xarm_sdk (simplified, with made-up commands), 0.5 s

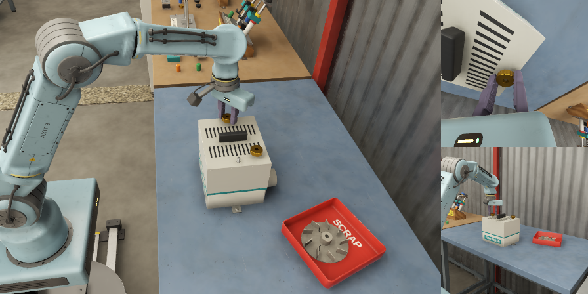R 570 126 165, 0 0 -100, -68 73 0, 28. Base. Camera 437 -581 715, 13 72 -68, 99 -15 3
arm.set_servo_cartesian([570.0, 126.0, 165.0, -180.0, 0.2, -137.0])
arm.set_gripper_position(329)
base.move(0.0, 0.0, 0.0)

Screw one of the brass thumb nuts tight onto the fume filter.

arm.set_servo_cartesian([583.7, 129.2, 164.9, -180.3, -0.2, -198.0])
arm.set_gripper_position(2)
base.move(0.0, -0.1, 0.0)
